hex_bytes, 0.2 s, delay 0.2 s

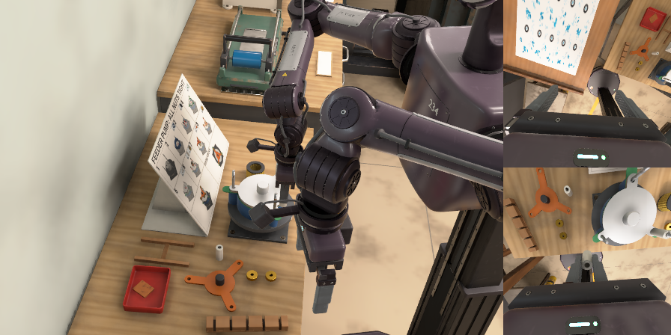R 121 1025 1063, 0 100 0, 12 0 99, 19. L 117 704 560, 0 100 0, -14 0 99, 110. Base. Camera 1245, 2 66 75, 100 -4 0

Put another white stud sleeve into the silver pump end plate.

84289D851800800800FFF7FE8057FE800800800000800800800
